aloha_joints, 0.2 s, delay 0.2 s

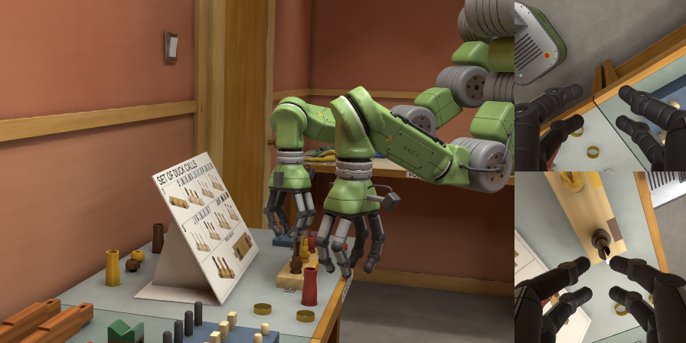R joints -34 22 23 56 142 124 15, 496 111 949, -4 7 -100, -92 38 6, 19, tips 19 -17 147, 18 18 147, -18 17 147, -18 -17 147. L joints 45 -20 46 89 115 154 -55, 321 440 982, 0 0 -100, 57 82 0, 36, tips 18 26 146, 18 -26 147, -18 -26 147, -18 26 147. Torso joints 847. Base. Camera 205 1490 1301, 26 -95 -15, -96 -26 3
[0.792, -0.349, 0.797, 1.558, 2.010, 2.682, -0.965, 0.29, 0.018, 0.026, 0.146, 0.018, -0.026, 0.147, -0.018, -0.026, 0.147, -0.018, 0.026, 0.147, -0.600, 0.377, 0.402, 0.969, 2.472, 2.157, 0.259, 0.15, 0.019, -0.017, 0.147, 0.018, 0.018, 0.147, -0.018, 0.017, 0.147, -0.018, -0.017, 0.147, 0.847, 0.000, 0.000, 0.000]

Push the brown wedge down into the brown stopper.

[0.792, -0.349, 0.796, 1.558, 2.010, 2.681, -0.965, 0.28, 0.018, 0.026, 0.146, 0.018, -0.026, 0.147, -0.018, -0.025, 0.147, -0.018, 0.026, 0.147, -0.605, 0.364, 0.377, 1.026, 2.447, 2.145, 0.621, 0.15, 0.019, -0.018, 0.147, 0.018, 0.018, 0.147, -0.018, 0.017, 0.147, -0.018, -0.017, 0.147, 0.847, 0.000, 0.000, 0.000]
